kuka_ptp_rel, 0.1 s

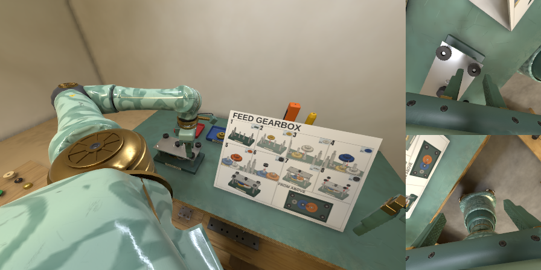R joints 123 18 -96 107 -101 103 -126, 411 -26 249, 0 0 -100, 0 -100 0, 110. L joints 102 110 -97 133 118 -105 -156, 280 461 120, 0 1 -100, -53 -85 -1, 38. Torso joints 277. Base. Head 62 39. Camera 132 76 523, 37 69 -63, 88 -47 0

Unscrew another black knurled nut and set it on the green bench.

L: PTP_REL {A1 -0.06, A2 -0.02, A3 0.06, A4 -0.01, A5 0.02, A6 0.01, A7 0.00}
